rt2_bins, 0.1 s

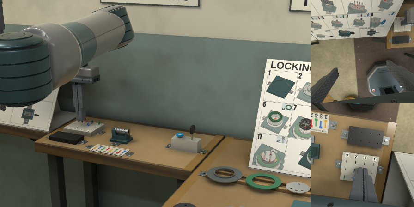R 740 23 47, 0 0 -100, 9 100 0, 1. L 613 273 306, 0 0 -100, 0 -100 0, 128. Camera -635 -754 590, 89 34 -31, 35 -94 -2

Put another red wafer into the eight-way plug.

0 124 115 133 128 128 128 255 128 128 128 128 128 128 0
